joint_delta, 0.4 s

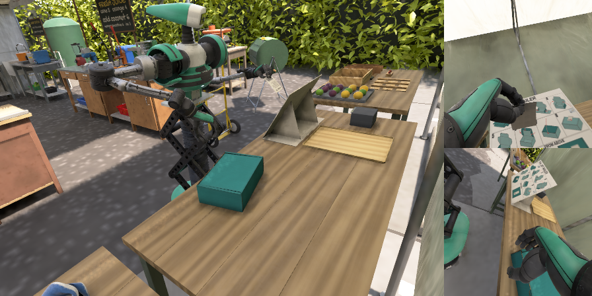R joints 79 106 -91 126 114 -48 -55, 330 -329 156, 0 0 -100, 50 87 0, 51, tips 15 14 124, 21 80 125, 4 80 125, -13 81 122, -27 83 109. L joints -41 16 41 136 129 -39 -65, 352 299 268, 71 -55 -44, -53 -1 -85, 0, tips 16 -42 123, 23 -53 125, 7 -55 126, -10 -43 56, -22 -42 51. Torso joints 287. Base. Camera 963 -1126 618, -51 73 -46, 84 53 -9

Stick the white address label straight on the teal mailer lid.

R500500500500500500500501t500500500i500500500m500500500r500500500 Lt502493497i499505498m499503499r500500500l500500500 B481407516
